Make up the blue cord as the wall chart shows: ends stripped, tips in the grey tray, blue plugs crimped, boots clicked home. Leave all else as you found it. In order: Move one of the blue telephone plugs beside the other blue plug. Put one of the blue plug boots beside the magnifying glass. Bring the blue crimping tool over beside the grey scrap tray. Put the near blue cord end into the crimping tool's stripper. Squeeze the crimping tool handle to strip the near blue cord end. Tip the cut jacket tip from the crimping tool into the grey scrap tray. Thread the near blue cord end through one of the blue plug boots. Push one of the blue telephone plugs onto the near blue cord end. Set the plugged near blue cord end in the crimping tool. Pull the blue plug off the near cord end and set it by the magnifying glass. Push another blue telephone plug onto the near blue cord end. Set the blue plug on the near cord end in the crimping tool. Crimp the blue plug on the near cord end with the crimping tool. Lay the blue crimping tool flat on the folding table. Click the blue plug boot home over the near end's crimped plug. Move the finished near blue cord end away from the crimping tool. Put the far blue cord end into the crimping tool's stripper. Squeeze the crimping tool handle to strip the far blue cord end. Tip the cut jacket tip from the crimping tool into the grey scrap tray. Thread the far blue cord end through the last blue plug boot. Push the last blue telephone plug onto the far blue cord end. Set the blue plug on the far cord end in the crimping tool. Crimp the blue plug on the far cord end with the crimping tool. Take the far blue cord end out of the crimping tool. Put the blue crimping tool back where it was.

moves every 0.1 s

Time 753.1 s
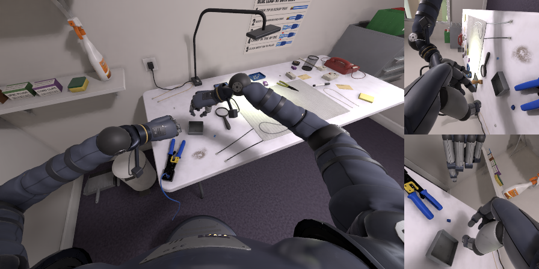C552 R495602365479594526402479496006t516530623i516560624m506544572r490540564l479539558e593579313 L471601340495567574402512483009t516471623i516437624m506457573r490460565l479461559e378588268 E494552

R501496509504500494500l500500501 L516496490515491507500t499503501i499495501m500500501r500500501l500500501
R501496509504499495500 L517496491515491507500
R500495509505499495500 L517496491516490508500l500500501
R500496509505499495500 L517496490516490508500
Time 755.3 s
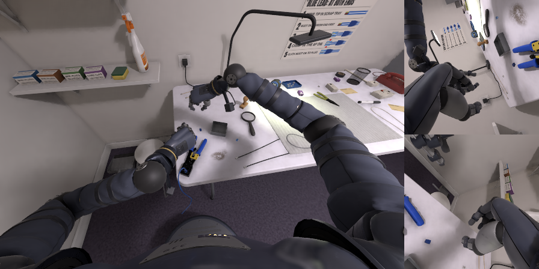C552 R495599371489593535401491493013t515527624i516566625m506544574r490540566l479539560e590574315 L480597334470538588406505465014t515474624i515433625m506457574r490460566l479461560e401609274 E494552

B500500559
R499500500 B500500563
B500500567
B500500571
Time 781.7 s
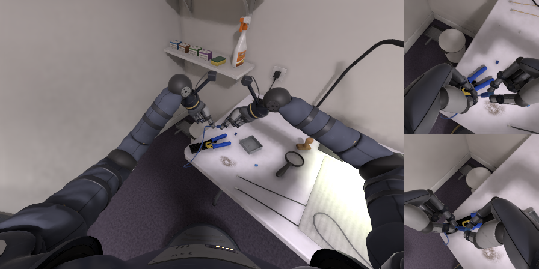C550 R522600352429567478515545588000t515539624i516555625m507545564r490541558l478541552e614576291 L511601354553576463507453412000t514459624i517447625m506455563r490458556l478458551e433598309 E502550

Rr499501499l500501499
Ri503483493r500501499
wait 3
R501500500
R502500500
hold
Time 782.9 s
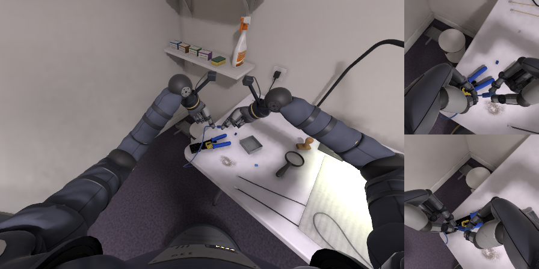C550 R523600352429567478515545588000t515539624i516555625m507545563r490542557l478542551e614576290 L511601354553576463507453412000t514459624i517447625m506455563r490458556l478458551e433598309 E502550

hold
hold
hold
R501500499
R502500499
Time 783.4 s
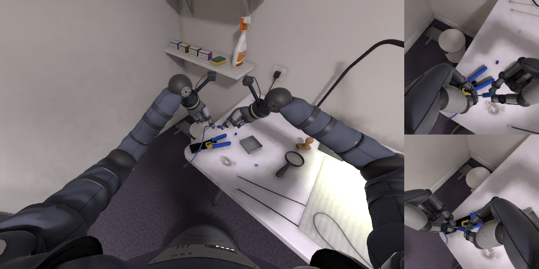C550 R523600352429567478515545588000t515539624i516555625m507545563r490542557l478542551e614576290 L511601354553576463507453412000t514459624i517447625m506455563r490458556l478458551e433598309 E502550

R502499500
hold
R501500500
hold
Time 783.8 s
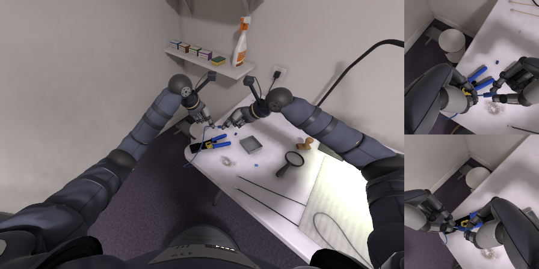C550 R523600352429567478515545588000t515539624i516555625m507545563r490542557l478542551e615576290 L511601354553576463507453412000t514459624i517447625m506455563r490458556l478458551e433598309 E502550

hold
hold
R499500500
R498500500
R498500500
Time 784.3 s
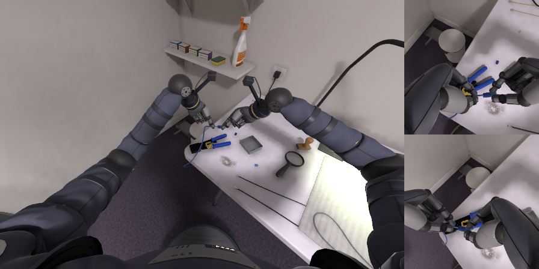C550 R523600352429567478515545588000t515539624i516555625m507545563r490542557l478542551e614576290 L511601354553576463507453412000t514459624i517447625m506455563r490458556l478458551e433598309 E502550

R498499500
R497499500
R497500500
hold
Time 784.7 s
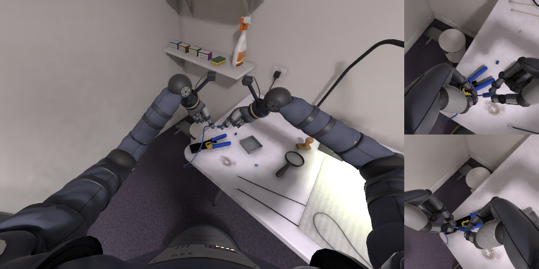C550 R522600352429567478515545588000t515539624i516555625m507545563r490542557l478542551e614576291 L510601354553576463507453412000t513458624i517447625m506455563r490458556l478458551e433598309 E502550

R498500500500500500500
hold
hold
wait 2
R497500500
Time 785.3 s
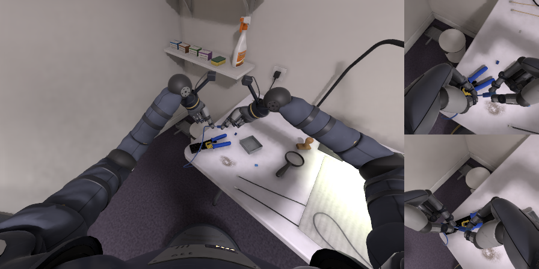C550 R522600352430567478515545588000t514539624i516555625m507545563r490542557l478542551e614576291 L510601354553576463507453412000t513458624i517447625m506455563r490458556l478458551e433598309 E502550

hold
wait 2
R497500499
hold
hold
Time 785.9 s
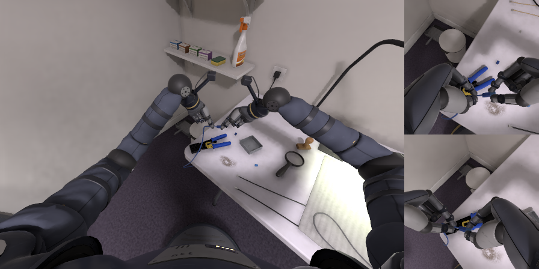C550 R522600352430568478515545588000t514539624i516555625m507545563r490542557l478542551e613576291 L510601354553576463507453412000t513458623i517447625m506455563r490458556l478458551e433598309 E502550

R496500500
hold
hold
R498500499
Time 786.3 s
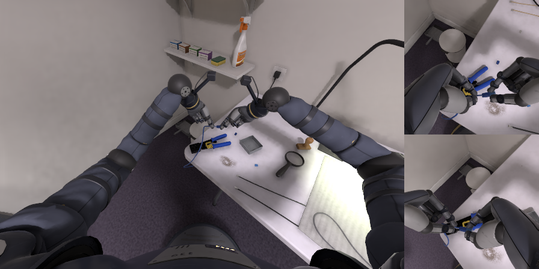C550 R521600353430568478515545588000t514539624i516555625m507545563r490542557l478542551e613576291 L510601354553576463507453412000t512458623i517447625m506455563r490458556l478458551e433598309 E502550

hold
Rt505517494r499501499
R499500499500501500500
R499500498500503499500
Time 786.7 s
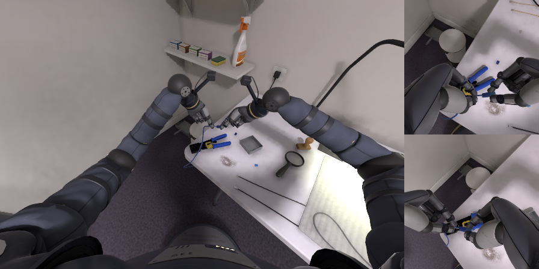C550 R521600352430568479516545588000t514539624i516555625m507545563r490543556l478542551e613576291 L510601354553576463507453412000t512458623i517447625m506455563r490458556l478458551e433598309 E502550

R499500498500503498500
R500499499500503499500
hold
R499500499
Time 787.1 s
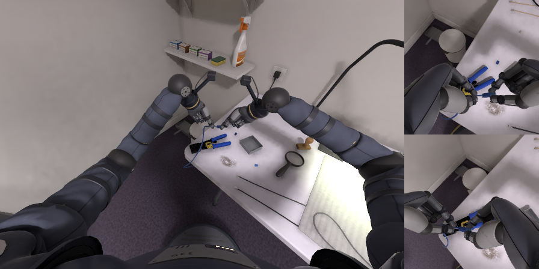C550 R522600352430569481520544587000t515539624i516555625m507545563r489543556l478542551e613576291 L510600354553576463507453412000t512458623i517447625m506455563r490458556l478458551e433598309 E502550

hold
hold
hold
R498500499
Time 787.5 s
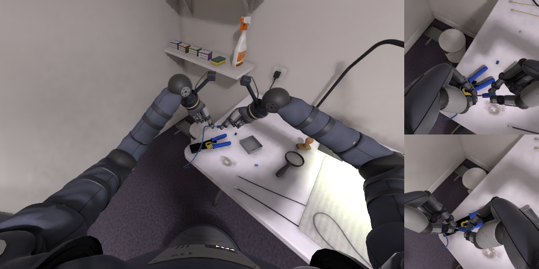C550 R522600352430569482520544587000t515539624i516555625m507545563r489543556l478542551e613576291 L510601354553576463507453412000t512458623i517447625m506455563r490458556l478458551e433598309 E502550

hold
R498501499
R498501500
hold
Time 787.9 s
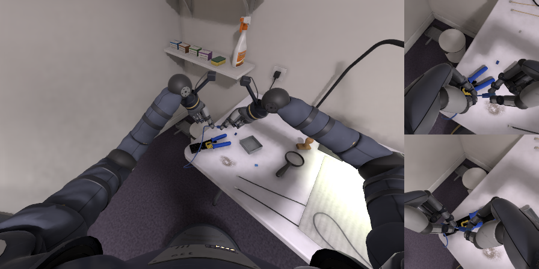C550 R522600352430569482521544587000t515539624i516555625m507545563r489543556l478542551e613576291 L510601354553576463507453412000t512458623i517447625m506455563r490458556l478458551e433598309 E502550

R498500501
hold
R498499500
hold
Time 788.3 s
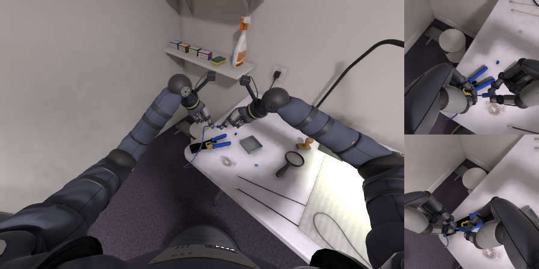C550 R522600352430569481520544587000t515539624i516555625m507545563r489543556l478542551e613576291 L510601354553576463507453412000t512458623i517447625m506455563r490458556l478458551e433598309 E502550

R497499499
hold
hold
R498501499
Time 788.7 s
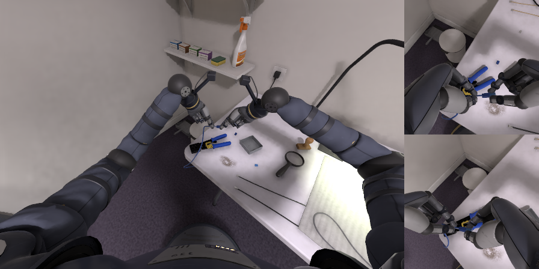C550 R521600352430569482521544587000t515539624i516555625m507545563r489543556l478542551e613576292 L510601354553576463507453412000t512458623i517447625m506455563r490458556l478458551e433598309 E502550

hold
hold
R498500500
hold
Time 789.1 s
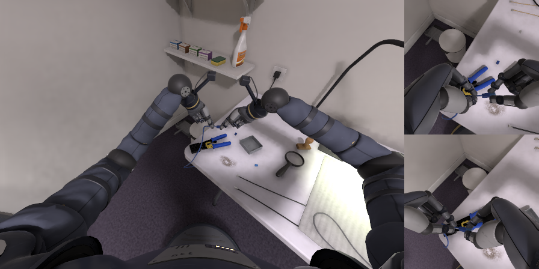C550 R521600352430569482521544587000t515539624i516555625m507545563r489543556l478542551e613576292 L510601354553576463507453412000t512458623i517447625m506455563r490458556l478458551e433598309 E502550

hold
R499500499
R501500499
R502500499
R502500499
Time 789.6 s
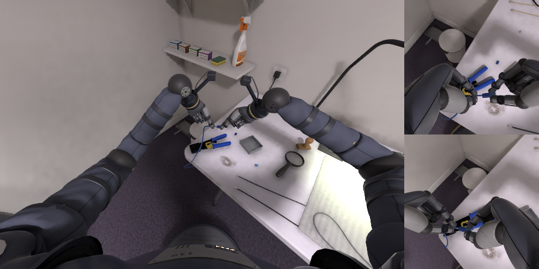C550 R522600352430569481520544587000t515539624i516555625m507545563r489543556l478542551e614576291 L510600354553576463507453412000t512458623i517447625m506455563r490458556l478458551e433598309 E502550

hold
R501500500
hold
R500500500
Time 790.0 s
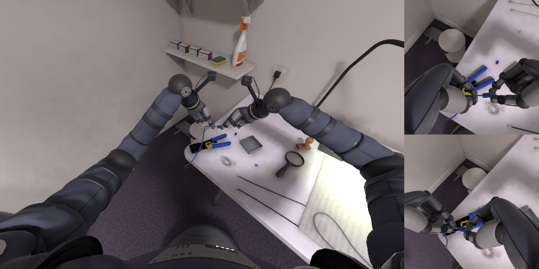C550 R522600352430569481520544587000t515539624i516555625m507545563r489543556l478542551e614576291 L511601354553576463507453412000t513458623i517447625m506455563r490458556l478458551e433598309 E502550

hold
hold
R499498500500500495500 L500501500499500495500e492502498
R498497500499500490500 L499502500499500490500e484504494
R497496500498500488500 L498503500498500489500
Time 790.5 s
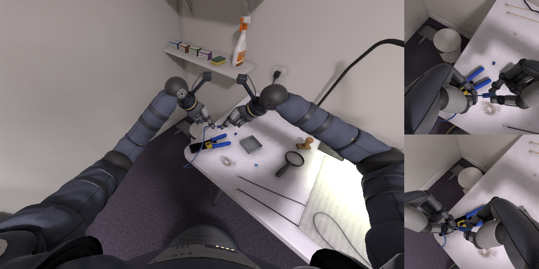C550 R522600352436575481524543587000t515538624i516555625m507545563r489543556l478542551e612574293 L511601354560571463502452413000t513458623i517447625m506455563r490458556l478458551e430599307 E502550

R497496500498500488500 L498503500498500488500
R498497500499500488500 L500504500498499488500
R498496501499500488500 L500503500499500488500
R497496501498500489500 L500503499499500489500
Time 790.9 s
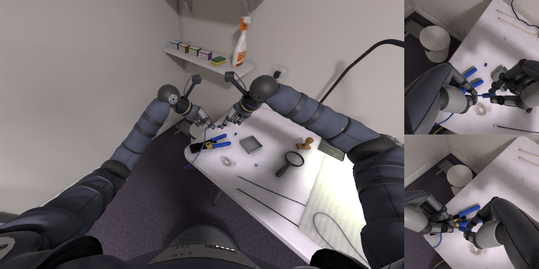C550 R522598352450584479532540586000t515538624i516555625m507545563r489543556l478542551e606569300 L511602354571558461494450414000t512458623i517447625m506455563r490458556l478458551e427604302 E502550

R497497500498500489500 L499504499498500489500
R497497500498500488500 L499504500498500488500
R498497500499500489500 L500503500499500489500
R498498500499499493500 L500502500499500493500
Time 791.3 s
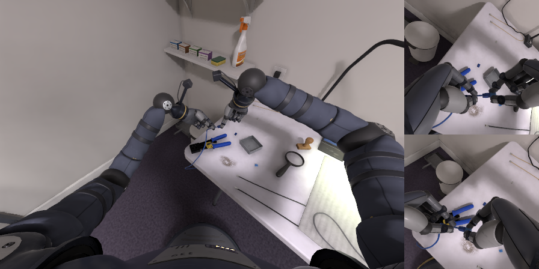C550 R522597352464591477538537585000t516538624i516555625m507545563r489543556l478542551e600565306 L511603354580545460486449415000t512458623i517447625m506455563r490458556l478458551e427610297 E502550

hold
R501500500500500500500
hold
hold
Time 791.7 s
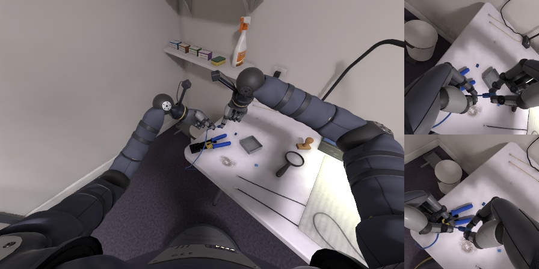C550 R522597352465591477538536585000t516538624i516555625m507545563r489543556l478542551e599564306 L511603354580544460485449415000t513458623i517447625m506455563r490458556l478458551e426610296 E502550

Rt503516495i503485494
Rt501507498i501493498
Rt500499500i499500500
Rt500498500i499502500
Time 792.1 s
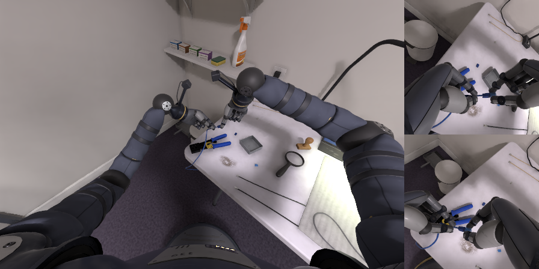C550 R522597352465591477538536585000t515536625i516556626m507545563r489543556l478542551e599564306 L511603354580544460485449415000t513458623i517447625m506455563r490458556l478458551e426610296 E502550

Rt500498500i499503500
Rt501498499i500503499
hold
Rt500498500
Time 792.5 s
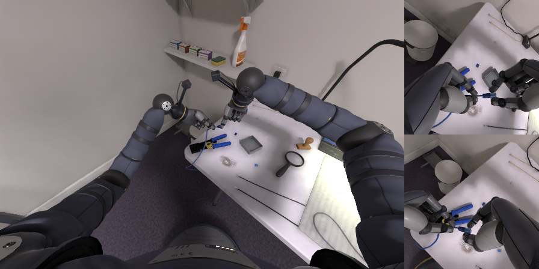C550 R522597352465591477538537585003t516534624i516559625m507545563r489543556l478542551e599564306 L511603354580544460485449415000t512458623i517447625m506455563r490458556l478458551e426610296 E502550

Rt500499500
hold
hold
Rt500501500
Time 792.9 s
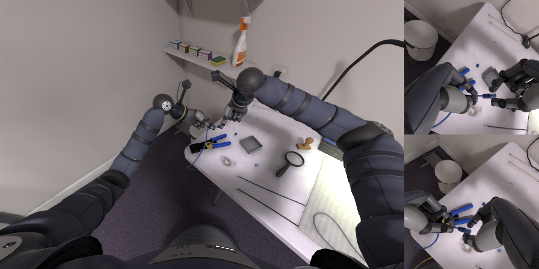C550 R522597352465591477538537585004t516533624i516559625m507545563r489543556l478542551e599564306 L511603354580544460485449415000t512458623i517447625m506455563r490458556l478458551e426610296 E502550

hold
hold
R499499500503498498500
R499499499505496497500
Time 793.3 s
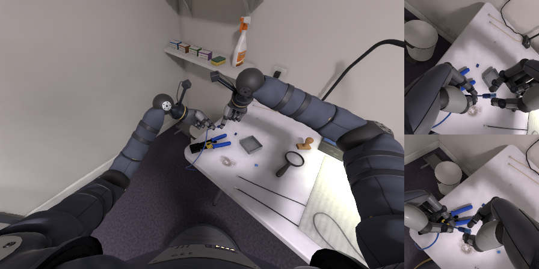C550 R521597352467592478537533587004t516533625i516559625m507545563r489543556l478542551e599564306 L511603354580544460485449415000t512458623i517447625m506455563r490458556l478458551e426610296 E502550

R499499499506495496500
R499499499506495496500
hold
R500499500501499499500
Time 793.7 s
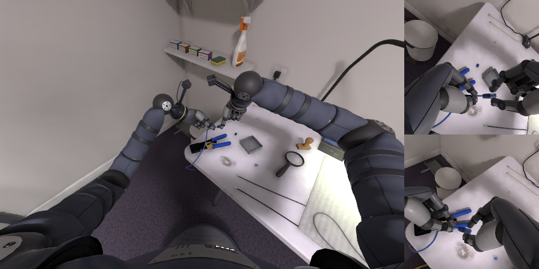C550 R521597352472594483533526591003t516533625i516559625m507545563r489543556l478542551e599564306 L511603354580544460485449415000t512458623i517447625m506455563r490458556l478458551e426610296 E502550

hold
hold
R500500499t500505500i500499501m500499511r501497510l501497508
Ri500498501
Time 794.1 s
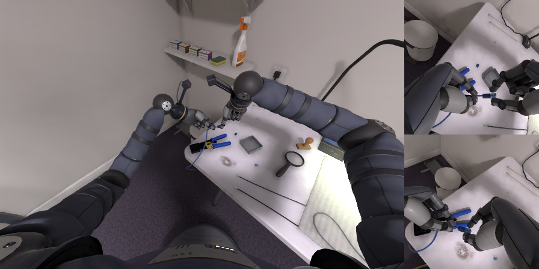C550 R521597352473595483533526591001t516535625i516559626m507543569r490540562l479540556e599563306 L511603354580544460485449415000t512458623i517447625m506455563r490458556l478458551e426610296 E502550

Rt499506500i500496501
Rt499500500i500494500l500500502
hold
Rt501507498i501494498
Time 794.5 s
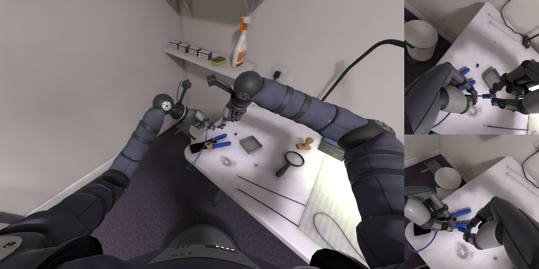C550 R522597352473595483533526591000t515535625i516555626m507544574r490540566l479539559e599563306 L511603354580544460485449415000t512458623i517447625m506455563r490458556l478458551e426610296 E502550

Rt501513496i501494497m500500497r500500497l501500497
hold
Ri501492497m500500497r500500497
Rt501509498m500500497r500500497l500500498
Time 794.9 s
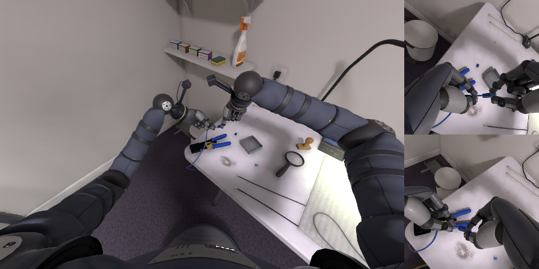C550 R522597352473595483533526591000t515539624i516556626m507544570r491540563l479539556e599563306 L511603354580544460485449415000t512458623i517447625m506455563r490458556l478458551e426610296 E502550

Rt501508498m500500497l500500498
Rm500500497r500500497l500500498
hold
Rt501509497m500500497r499501498l500501498
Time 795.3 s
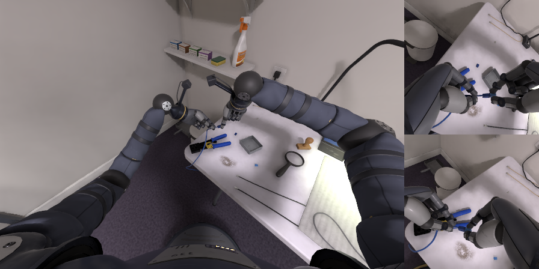C550 R522597352473595483533526591000t515538625i516556626m507544567r491540559l479539554e599563306 L511603354580544460485449415000t512458623i517447625m506455563r490458556l478458551e426610296 E502550

hold
hold
Rr500501499l500501499
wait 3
R500501500
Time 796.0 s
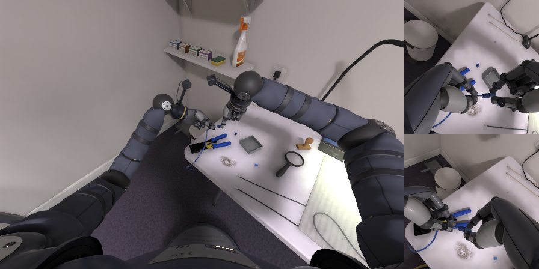C550 R522597352473595483533526591000t515538625i516556626m507544565r490541558l478541552e599563306 L511603354580544460485449415000t512458623i517447625m506455563r490458556l478458551e426610296 E502550

hold
R500500501
hold
R499499501
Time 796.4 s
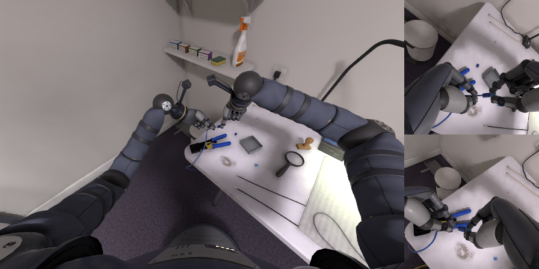C550 R522597352473595483533526591000t515538625i516556626m507544565r490541558l478541552e599563307 L511603354580544460485449415000t512458623i517447625m506455563r490458556l478458551e426610296 E502550

R499499500
hold
R499499499
R499500499
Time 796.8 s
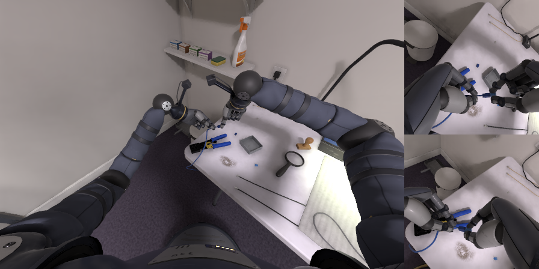C550 R521597352473595483533526591000t515538625i516556626m507544565r490541558l478541552e599563307 L511603354580544460485449415000t512458623i517447625m506455563r490458556l478458551e426610296 E502550

R500501499
Re503497499
R501501499
R500501500
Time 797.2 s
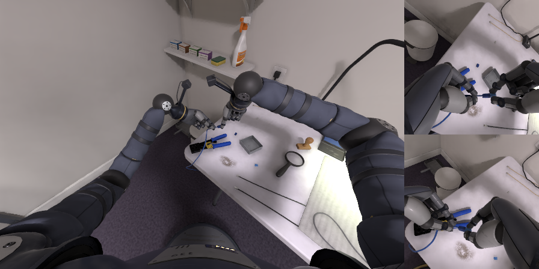C550 R521597352473595483533526591000t515538625i516556626m507544565r490541558l478541552e600562307 L511603354580544460485449415000t512458623i517447625m506455563r490458556l478458551e426610296 E502550

R500501501
hold
R500499501
R499499501
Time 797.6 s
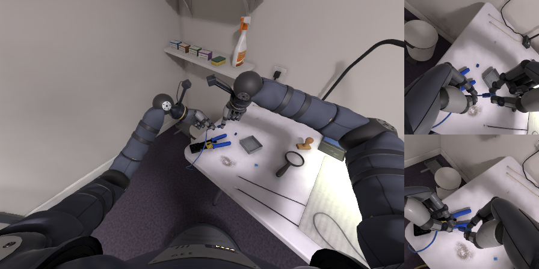C550 R521597352473595483533526591000t515538625i516556626m507544565r490541558l478541552e599563307 L511603354580544460485449415000t512458623i517447625m506455563r490458556l478458551e426610296 E502550

hold
R499499499
hold
hold
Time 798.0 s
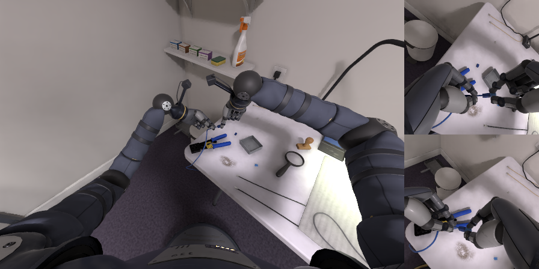C550 R521597352473595483533526591000t515538625i516556626m507544565r490541558l478541552e599562307 L511603354580544460485449415000t512458623i517447625m506455563r490458556l478458551e426610296 E502550

R500501500
hold
Rt502509497r500501499
hold
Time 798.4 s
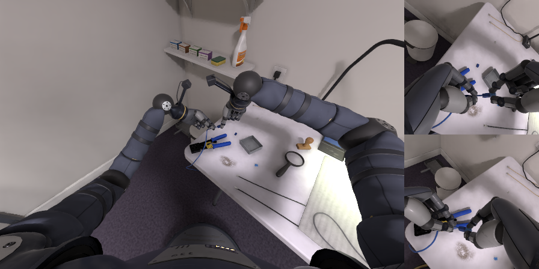C550 R521597352473595483533526591000t515538625i516556626m507544565r490542557l478541552e599562307 L511603354580544460485449415000t512458623i517447625m506455563r490458556l478458551e426610296 E502550

hold
R500500499503498500500
R500500498504497500500
R501501499500500500500
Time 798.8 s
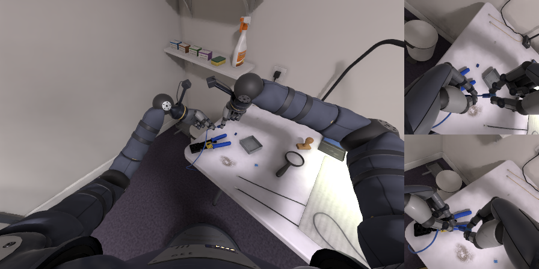C550 R521597352473595485531523592000t515538625i516556626m507544565r490542557l478541552e600563306 L511603354580544460485449415000t512458623i517447625m506455563r490458556l478458551e426610296 E502550

R501501500496503501500
R500501502493504501500
R500501503492505501500
R500500502
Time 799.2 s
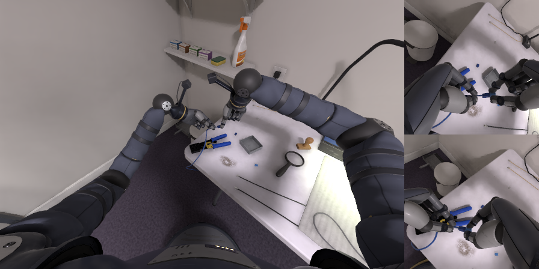C550 R521597352470593478536533587000t515538625i516556626m507544565r490542557l478541552e598563307 L511603354580544460485449415000t512458623i517447625m506455563r490458556l478458551e426610296 E502550

R500500501500500500500
R500499500506497499500
R499498499510494498500
R498498498511493498500
